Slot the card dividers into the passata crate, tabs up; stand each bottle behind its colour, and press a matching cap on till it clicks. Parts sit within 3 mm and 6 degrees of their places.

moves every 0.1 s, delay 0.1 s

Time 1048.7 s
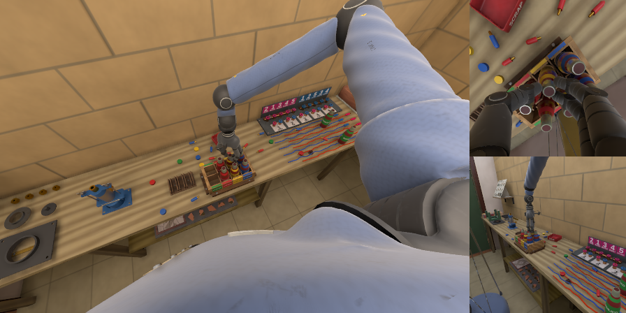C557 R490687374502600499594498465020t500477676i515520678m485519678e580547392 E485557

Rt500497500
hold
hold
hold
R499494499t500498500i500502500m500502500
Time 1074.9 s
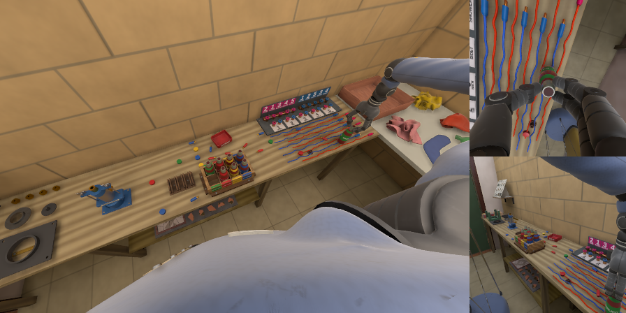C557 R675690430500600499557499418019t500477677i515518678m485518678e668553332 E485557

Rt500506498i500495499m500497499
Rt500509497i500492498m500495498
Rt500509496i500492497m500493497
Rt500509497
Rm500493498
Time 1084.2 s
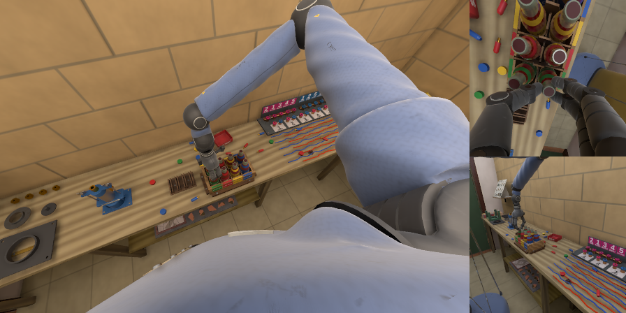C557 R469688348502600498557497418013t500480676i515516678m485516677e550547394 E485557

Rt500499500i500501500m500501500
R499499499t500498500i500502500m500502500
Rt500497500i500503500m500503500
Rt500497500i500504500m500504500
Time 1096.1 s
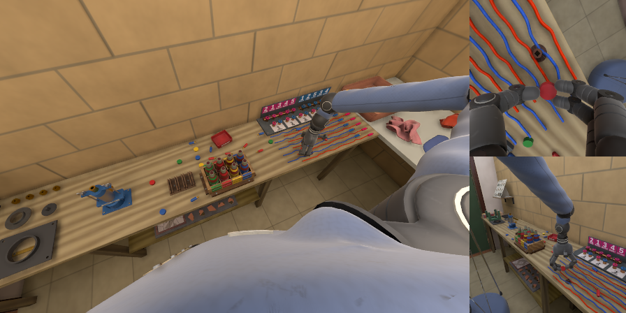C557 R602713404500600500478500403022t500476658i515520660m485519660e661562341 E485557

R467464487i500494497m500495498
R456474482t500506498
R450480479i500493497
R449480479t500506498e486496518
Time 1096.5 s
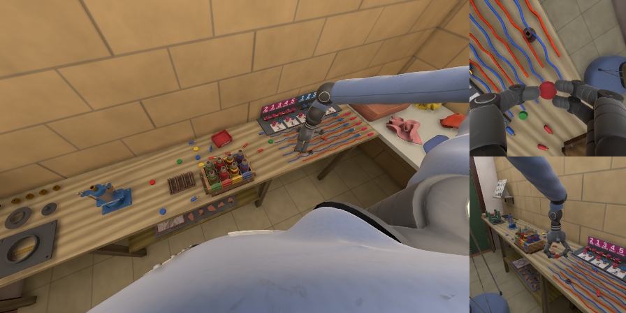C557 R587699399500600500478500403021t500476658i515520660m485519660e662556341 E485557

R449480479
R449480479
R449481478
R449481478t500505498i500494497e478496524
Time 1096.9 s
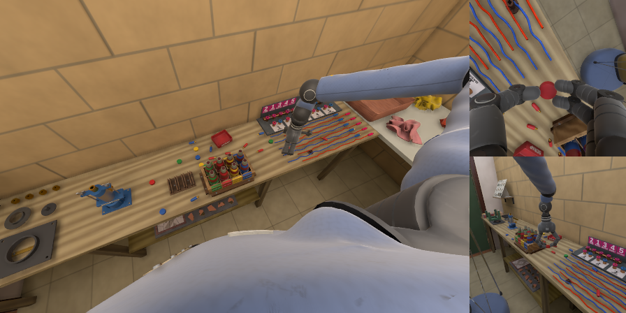C557 R566691390501600500478500403021t500476659i515520660m485519660e655555349 E485557

R450480479t500506498i500493497e474494526
R450480480t500505498i500494497e472497526
R450481479499500500500m500496498e469497527
R450481478t500504499i500495498e468495527
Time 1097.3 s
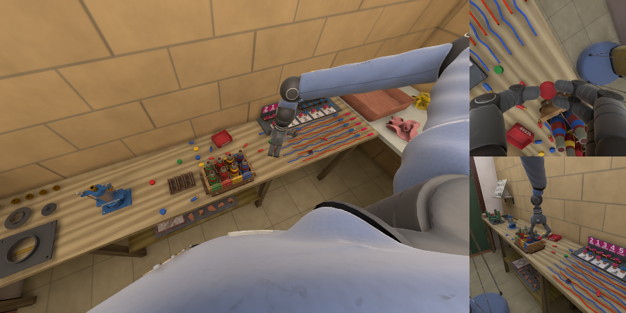C557 R546683381501600500478500403021t500476659i515520660m485519660e643553361 E485557

R449482479t500505498i500494497e464495528
R448484479
R448489478t500504498
R448493478499499500500i500495498
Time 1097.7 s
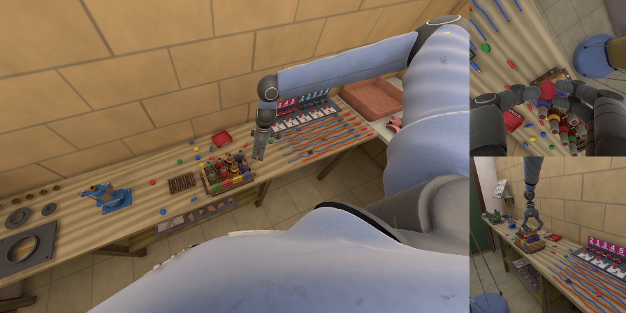C557 R524677372501600500478500403021t500476659i515520660m485519660e626551373 E485557

R447496477e451502526
R447497477499500501500t500504499e447501523
R447497478e442487523
R449497479e441486520
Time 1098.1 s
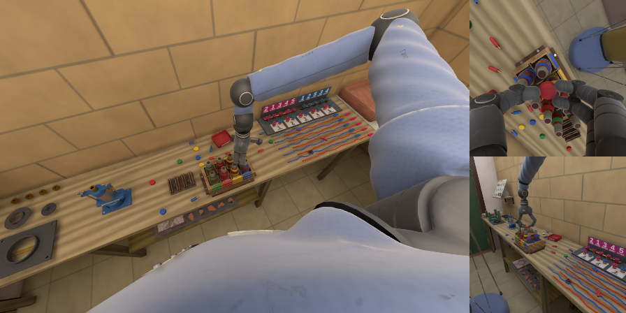C557 R502676362500600499478499402021t500476659i515520661m485519660e603552385 E485557

R456497481
R465497484
R476498489
R486498493
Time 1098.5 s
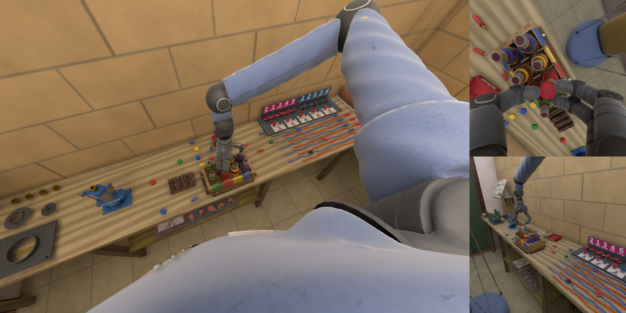C557 R486675355500600499478499402021t500476659i515520661m485519660e581549392 E485557

R493498496
hold
hold
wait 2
R499505499
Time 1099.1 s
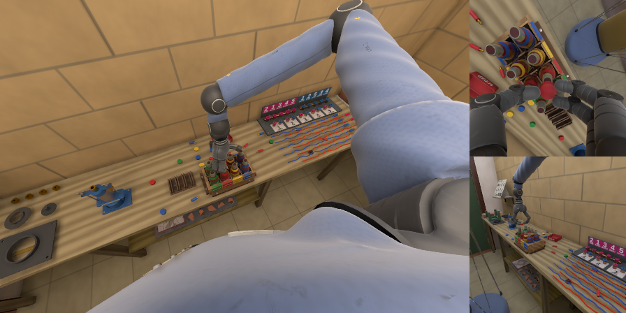C557 R483675354500600498478498402021t500476659i515520661m485519660e576550392 E485557

R499512499
R500520499e499513499
R499523499
R499519498
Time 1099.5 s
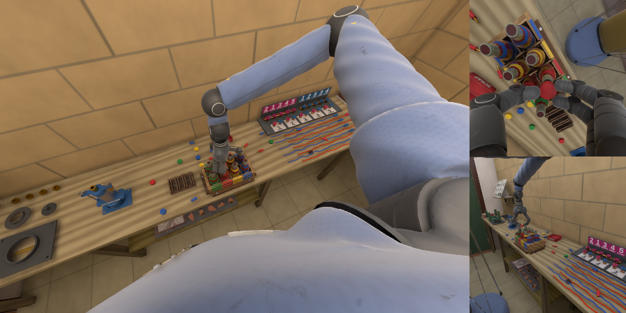C557 R483680354500600498478498402021t500476659i515520661m485519660e575553393 E485557

R500512498501500500500
R500507499
R499505499
R499502499
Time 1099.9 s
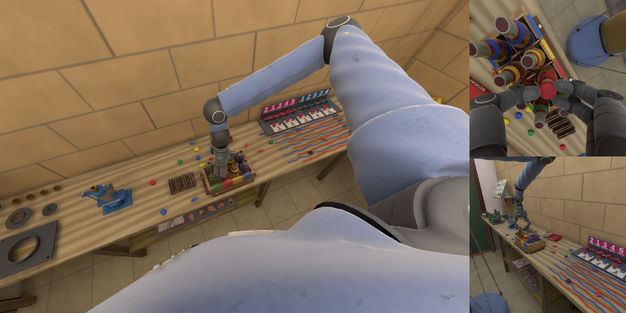C557 R483687354500600499478499402021t500476659i515520661m485519660e574558392 E485557

hold
hold
Rt500503499i500496498m500497499
R499498499t500501500i500499500m500499500
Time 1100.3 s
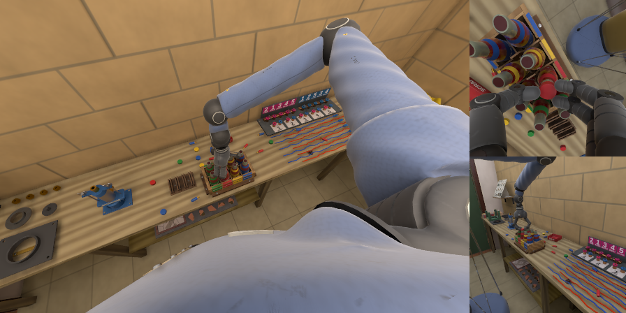C557 R483688354500600499478499402021t500476659i515520661m485519660e574559392 E485557

R499496499t500499500i500501500m500501500
R499494498t500498500i500502500m500502500
R499493498t500496500i500504500m500504500
R499492499t500496500i500505500m500505500
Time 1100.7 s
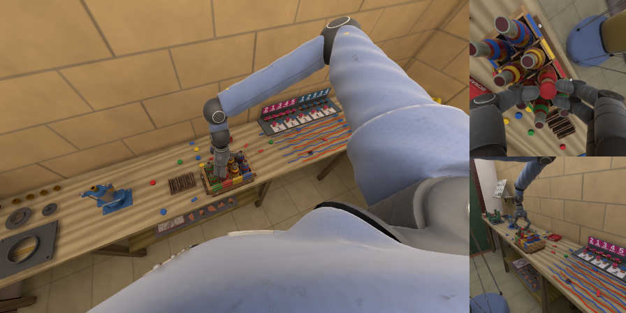C557 R483687354500600499478499402024t500474659i515522661m485520660e575558392 E485557

Rt500498500m500505500
hold
Rt500501500i500501499
hold
hold
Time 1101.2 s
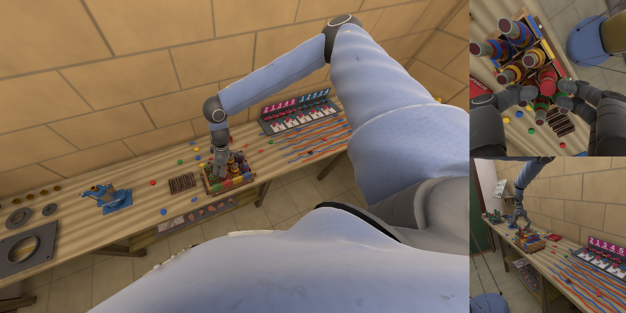C557 R483685354500600499478499402031t500472659i515526660m485526660e575557392 E485557

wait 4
R500499498
hold
hold
hold
Rt500506500i500495500m500495500
R499499498501500499500
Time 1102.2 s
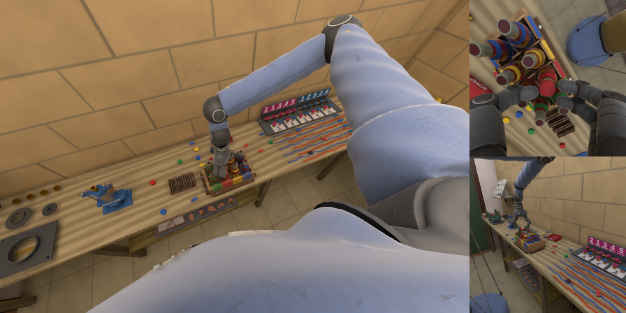C557 R483685354500600499478499402031t500472659i515526660m485526660e575557392 E485557

Ri500495500m500495500
R499499498t500503500i500495500m500495500
Rt500502500i500495500m500495500
Rt500503500i500495500m500495500
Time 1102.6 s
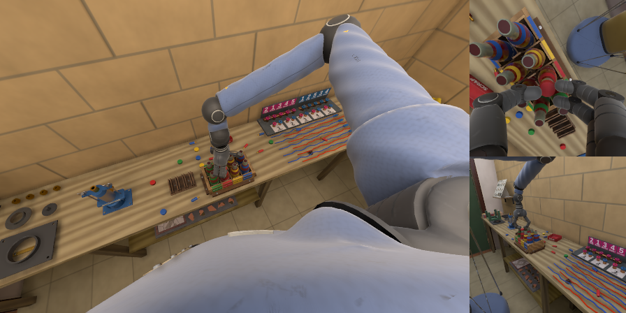C557 R483686354501600500478500402019t500479659i515520660m485519660e574557393 E485557

Rt500503499i500495500m500495500
Rt500504499i500495500m500495500
Rt500504500i500495500m500495500
R499500499t500504500i500495500m500495500
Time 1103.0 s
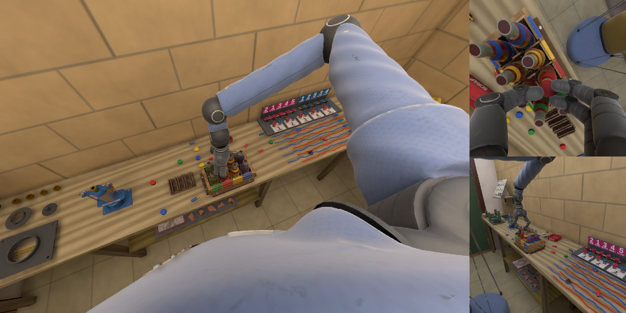C557 R483686354501600500478500402009t500482658i515514660m485513660e574557393 E485557

Rt500504500i500495500m500495500
Rt500504500i500495500m500495500
Rt500504500
Rt500504500
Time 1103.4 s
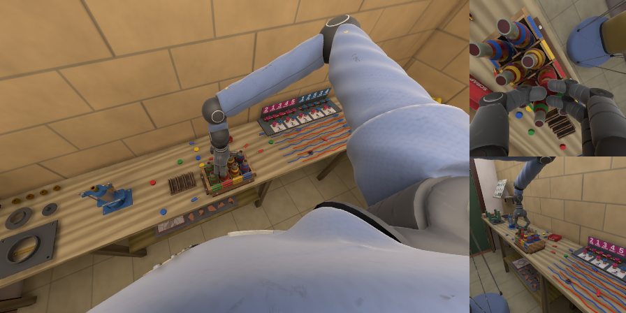C557 R483686354501600500478500402000t500486659i515509660m485508660e574557393 E485557

Rt500500499
R499500499t500503498i500497498m500497498
R499501499t500506496i500494497m500494497
R500501498t500510494i500491495m500491495
R500502498t500509495i500492496
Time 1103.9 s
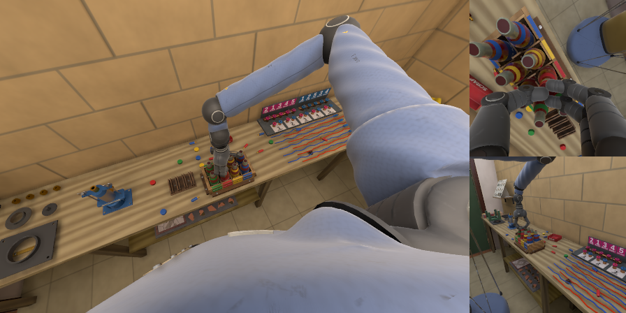C557 R483686354501600500478500402000t500491657i515505659m485505659e574558393 E485557

R499503499t500505497i500496498m500497498
R499505499t500503498i500498499m500498499
R500507499t500507496i500495497m500495497
R500510499t500508496i500494497
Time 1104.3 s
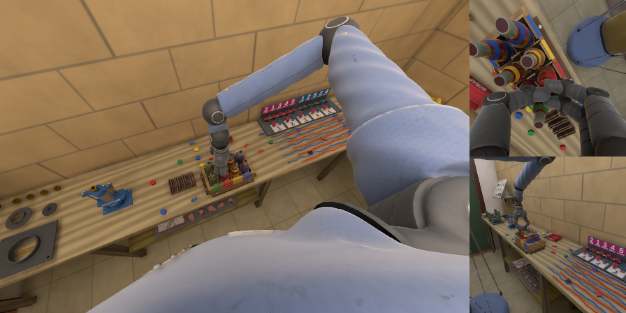C557 R483687354501600500478500402000t500493656i515503657m485503657e574559393 E485557

R500511499i500494498
R500513500
R500514500
R500515500
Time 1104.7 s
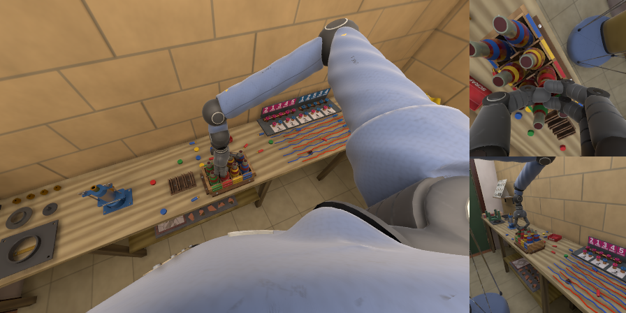C557 R483688355500600500478500402000t500493654i515503655m485503656e573559394 E485557

R500514499
R501510499
R501506499
R500503499e502501500
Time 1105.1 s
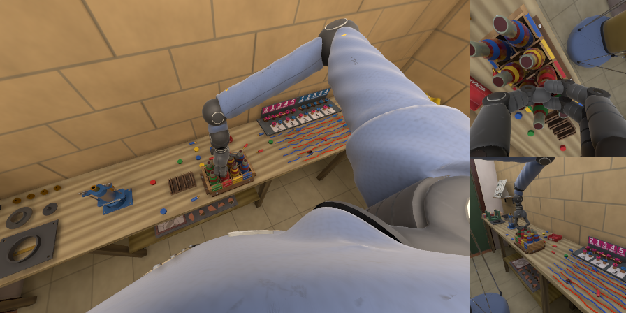C557 R483688355500600500478500402000t500494654i515503655m485503655e573559394 E485557

R500500499e501498500
hold
R500501498
hold
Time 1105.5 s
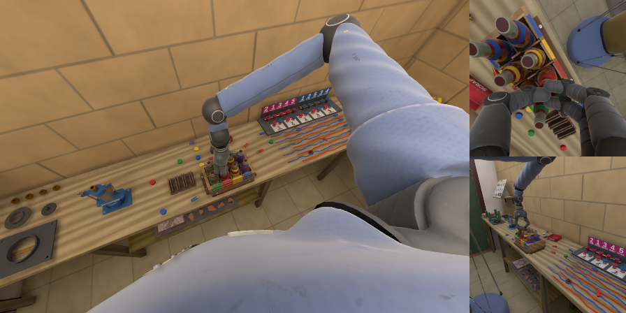C557 R483686354501600500478500402000t500494655i515503657m485503657e573557393 E485557

hold
R500495499i500495498
R499488499t500499499i500502500m500502500
R496477497t500485502i500514501m500514501
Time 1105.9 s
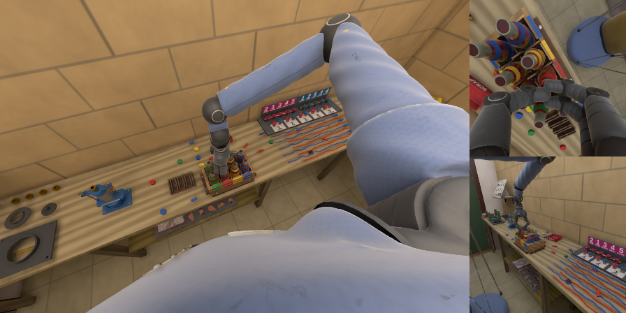C557 R483685354501600500478500402000t500494656i515503658m485503658e574557393 E485557

R492470493t500478504i500520502m500520502
R479475487t500478504i500525502m500525502e481485504
R467488481t500485502e463494505
R456498476e451504505
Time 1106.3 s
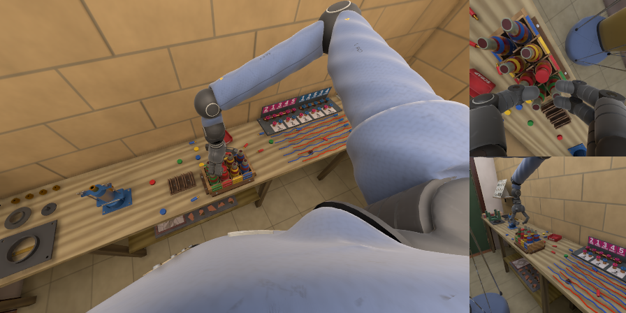C557 R477675350500600500478500402031t500472659i515525660m485525660e569550393 E485557

R451504474500500500500e444509502
R451506472t500499500
R452506472t500500499e444508497
R453509473e440496494
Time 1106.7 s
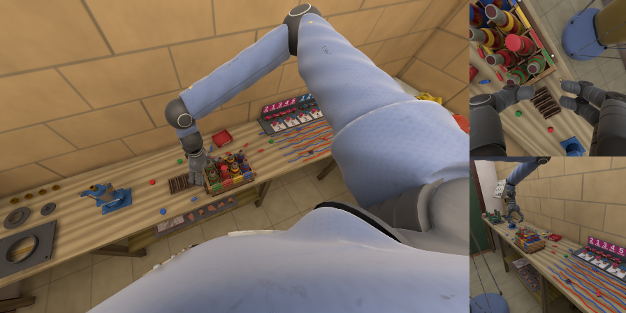C557 R458676339501600500478500402042t500467659i515531660m485531660e545552394 E485557

R453516473e440500491
R454520473e444512488
R455522474e451520487
R456521476
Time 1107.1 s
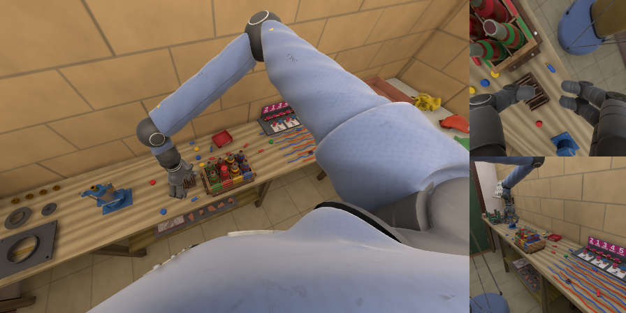C557 R439684328501600500478500402042t500467659i515531660m485531660e518554390 E485557

R456521475
R456522474
R455522474
R456522475
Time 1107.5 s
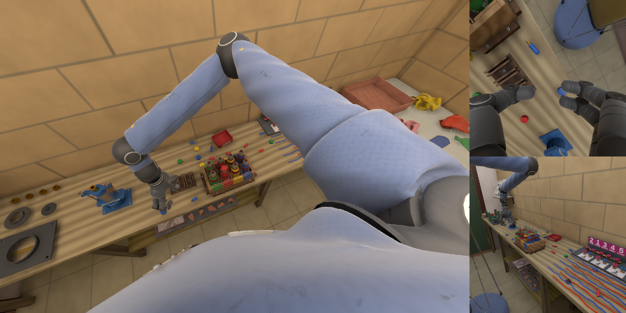C557 R420694318501600499478500402042t500467659i515531660m485531660e498564382 E485557

R459524477e462520477
R470527483e475526481
R482527490e489530487
R493522496e500526494
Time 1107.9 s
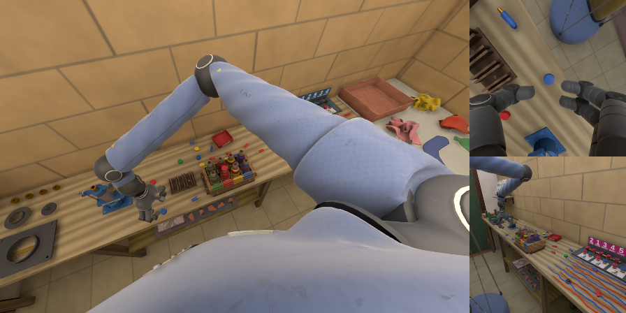C557 R405705310501600500478500402042t500467659i515531660m485531660e482574373 E485557

R499514499e502514498
hold
R501501499
hold
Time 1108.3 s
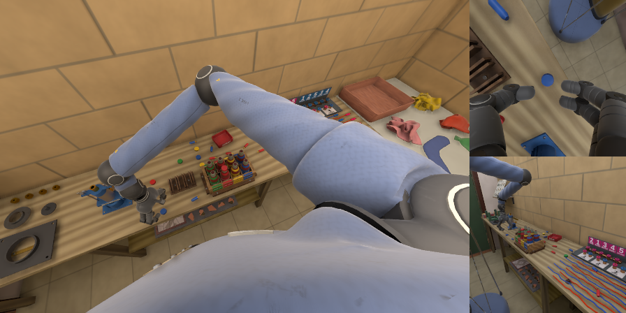C557 R404710309501600500478500402042t500467659i515531660m485531660e481581370 E485557

hold
R500499500500499500500
hold
R500499499
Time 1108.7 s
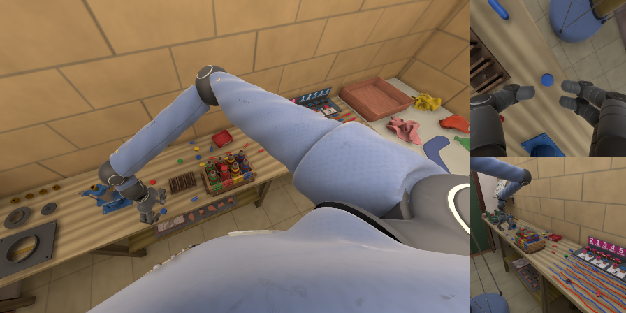C557 R404710309500600500479500402042t500467659i515531660m485531660e481581371 E485557

hold
R500500499
R500505499
R500511499
R500520500
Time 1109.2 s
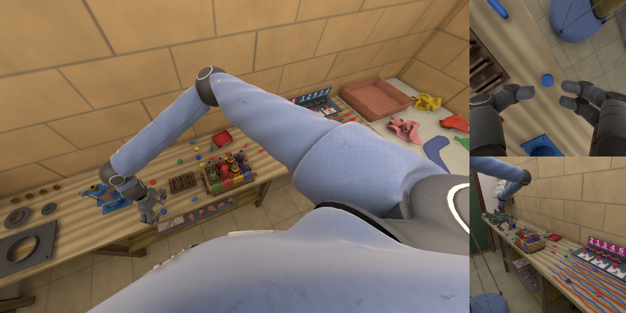C557 R404712309500600500479500402042t500467659i515531660m485531660e481581370 E485557

R500527500
R500525499
R500519499
R500512499
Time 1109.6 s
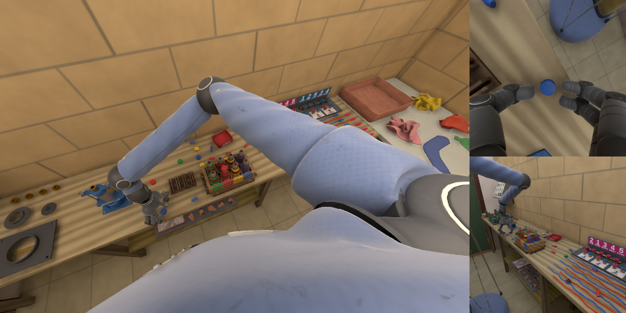C557 R404722309501600499479500402042t500467659i515531660m485531660e481588368 E485557

R501508499
R501504499
hold
hold
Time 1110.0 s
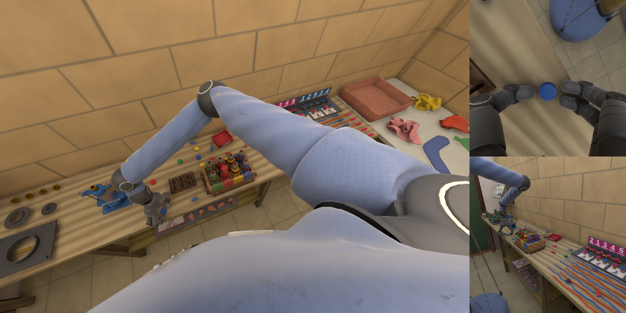C557 R404726309500600500479500402042t500467658i515531660m485531660e481591367 E485557

Rm500500501
Rt500505500i500496500m500496500
hold
Rt500505500i500496500m500495500
Rt500503500i500496500m500496500
Ri500496500m500496500
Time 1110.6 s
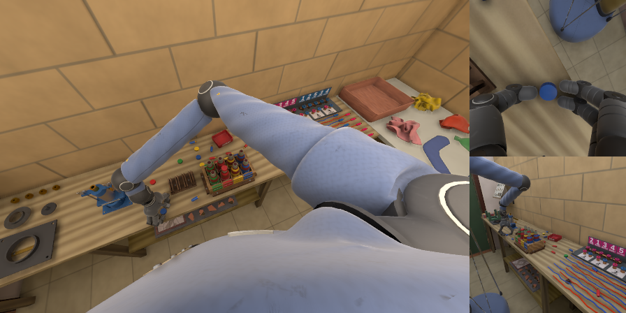C557 R404726309500600500479500402034t500472658i515528660m485528659e482591367 E485557

Rt500502500i500496500m500496500
Rt500503500i500496500m500496500
Rt500503500i500496500m500496500
Rt500503500i500496500m500496500
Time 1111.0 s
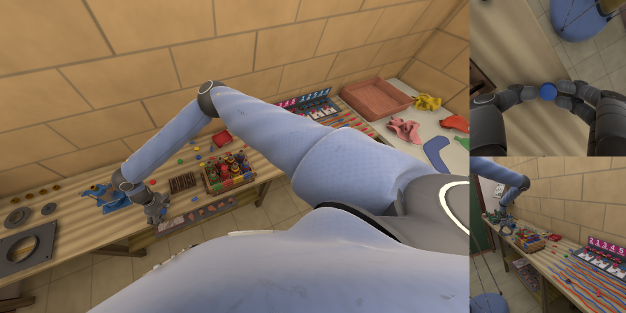C557 R404726309500600500479500402027t500474658i515523659m485523659e482591367 E485557

Rt500499500i500496500m500500501
Rt500499500i500500501
Rt500502499i500499499m500498499
Rt500506497i500498498m500497498
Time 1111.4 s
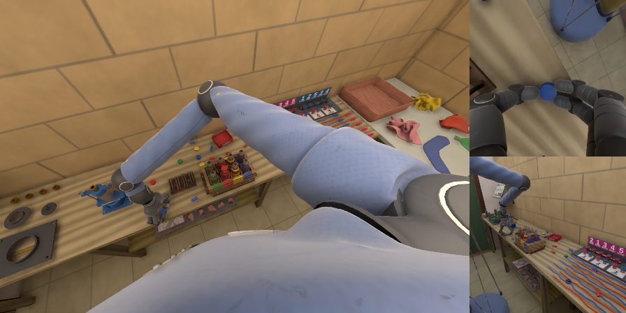C557 R404725309500600500479500402024t500474658i515520660m485521660e481591367 E485557

Rt500505498
Rt500505499i500496499m500496499
Rt500505499m500495499
hold
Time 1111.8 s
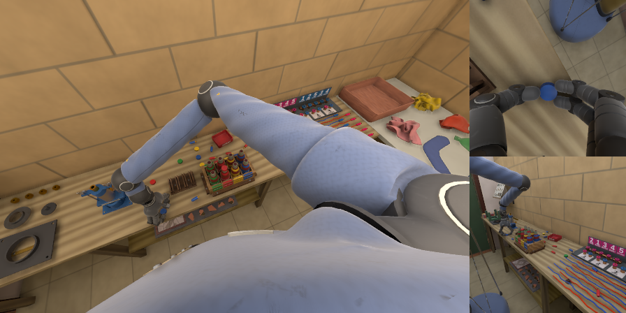C557 R404726309500600500479500402022t500476658i515521659m485521659e482591367 E485557

Rt500505498i500495498m500495498
hold
R500499499
R500494499
R500487499
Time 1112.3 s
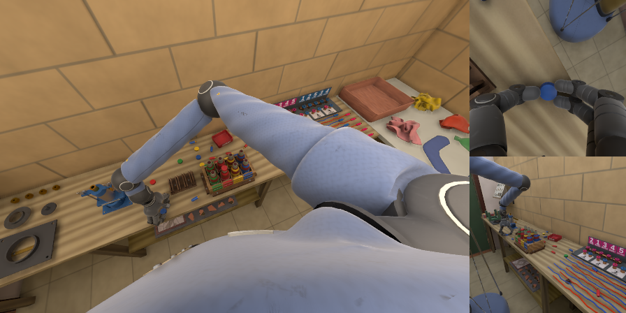C557 R404725309500600500479500402022t500476658i515520660m485521660e482591367 E485557

R500474499e500481506
R500464500
R505456502
R513454505
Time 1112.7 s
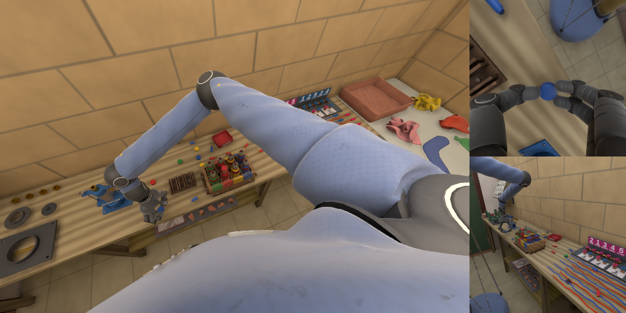C557 R404714309500600500479500402022t500476658i515520660m485521660e482584370 E485557

R525459512
R537468519
R543474521e544477526
R544475521e544478523
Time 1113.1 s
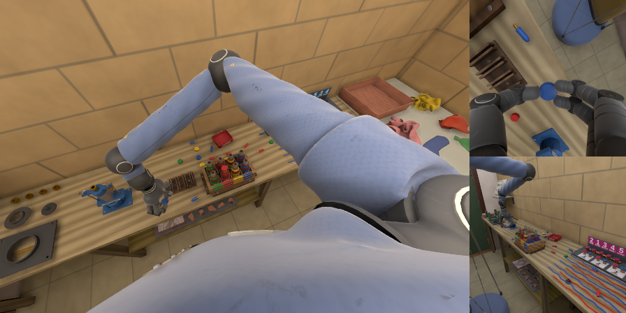C557 R416698316500600500479500402022t500476658i515520660m485521660e492573378 E485557

R543475521e545478521
R543476521e548477520
R542476521499500499500
R542476521
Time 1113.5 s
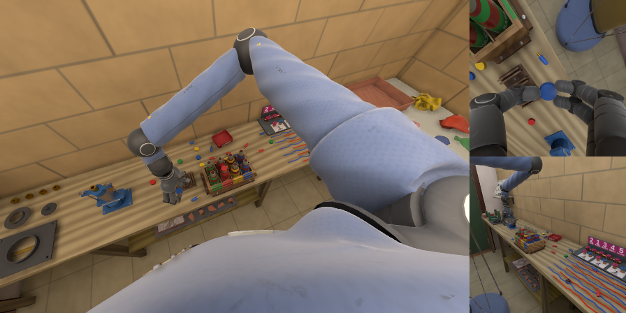C557 R435688325500600500479500402022t500476658i515520660m485521660e510563387 E485557

R543476521
R544477521e554478511
R545482522e557481509
R545488523e558487506
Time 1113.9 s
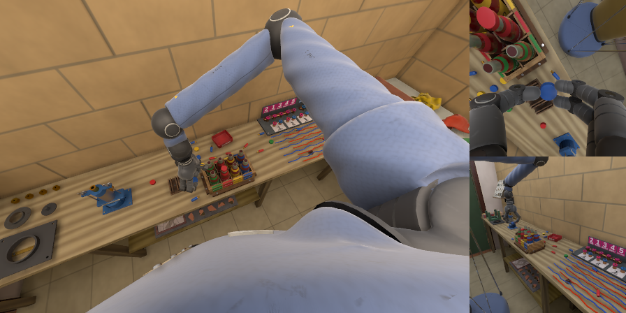C557 R453678335500600499479499402022t500476658i515520660m485521660e532554393 E485557

R546494522e560492504
R546496523e560491501
R547498523e561493498
R547498523e562494495
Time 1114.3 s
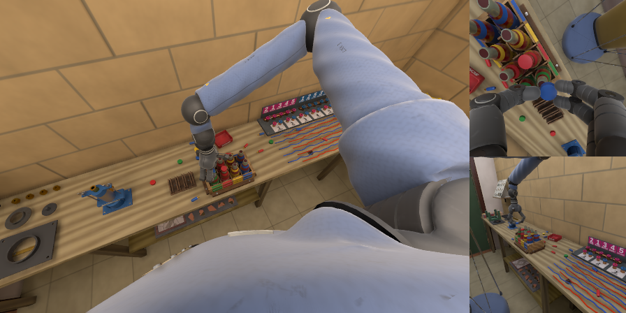C557 R473677346500600499479499402022t500476658i515520660m485521660e557550394 E485557

R548498523e563494492
R547497524e563494489
R547498523
R545499521
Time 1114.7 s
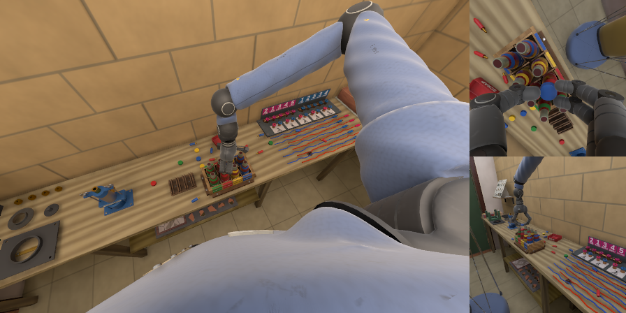C557 R493679356500600499479499402022t500476658i515520660m485521660e583550391 E485557

R538498519e550495483
R530497515500500500500e539494485
R519498510
R512500505500500499500
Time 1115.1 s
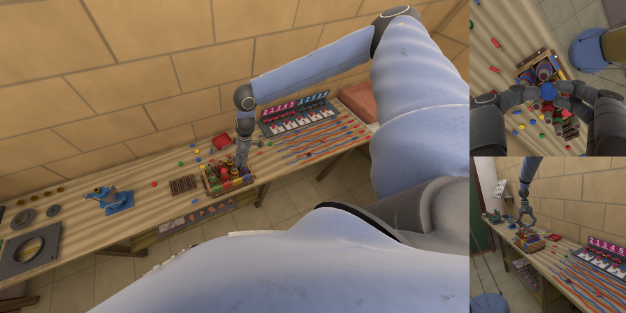C557 R508681365500600498479498402022t500476658i515520660m485521660e603550385 E485557

R505498502
R501498499500500500500
hold
Rm500494497
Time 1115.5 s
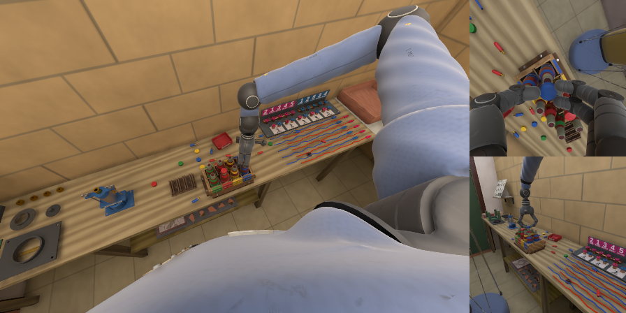C557 R511681366500600498479498402022t500476658i515520660m485521660e607550383 E485557

hold
hold
R499503499
R499510499
R499519499501500500500
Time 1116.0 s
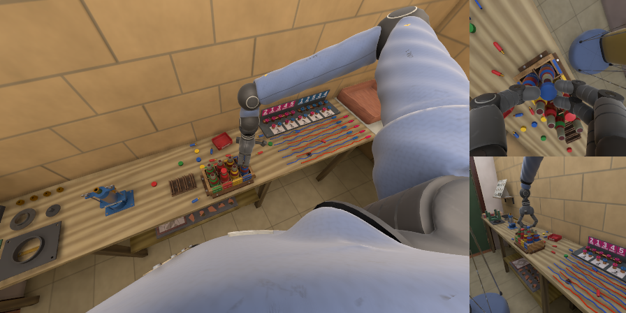C557 R511682366500600498479498402022t500476658i515520660m485521660e607550383 E485557

R500523500
R500519499
R499512499
R499507498
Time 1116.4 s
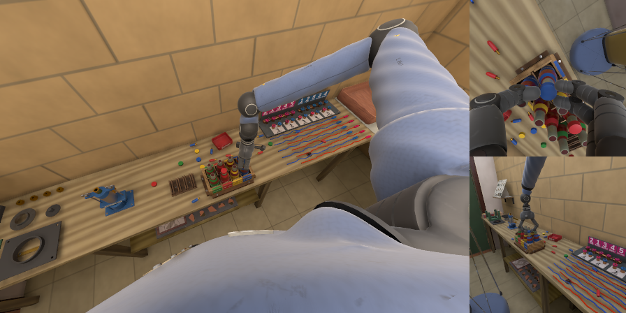C557 R511691366500600498479498402022t500476658i515520660m485521660e606557383 E485557

R499505498
hold
R499500499
hold
